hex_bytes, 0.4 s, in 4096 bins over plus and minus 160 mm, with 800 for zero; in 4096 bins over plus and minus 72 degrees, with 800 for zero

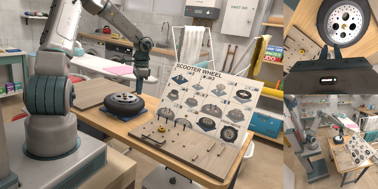R 20 349 973, 1 100 0, -24 0 97, 20. Base. Camera 482, 4 35 94, 99 -10 0

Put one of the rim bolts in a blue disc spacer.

4FC50EA117FD809754D13800800800
